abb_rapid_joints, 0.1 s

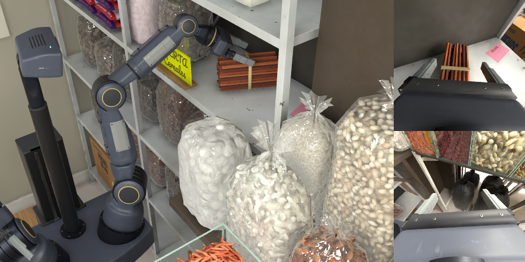R joints 2 -40 -3 121 15 48 132, 323 -244 1307, 79 35 -50, 44 -89 7, 110. L joints 56 -22 -18 61 7 64 159, 114 648 1505, 41 75 -51, 88 -48 0, 110. Torso joints 584. Camera 1210 -257 2282, -67 43 -61, 56 82 -4
T_ROB_R: MoveAbsJ [1.7,-40.5,-3.0,121.0,14.9,48.1,131.7], vmax, fine, tool0;
T_ROB_R: g_MoveTo 110.0;
T_ROB_L: MoveAbsJ [56.3,-21.7,-17.9,60.8,7.1,64.1,159.1], vmax, fine, tool0;
T_ROB_L: g_MoveTo 110.0;
Set_torso [583.8];

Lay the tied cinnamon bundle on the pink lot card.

T_ROB_L: MoveAbsJ [56.1,-19.5,-20.0,60.2,7.2,66.0,158.3], vmax, fine, tool0;
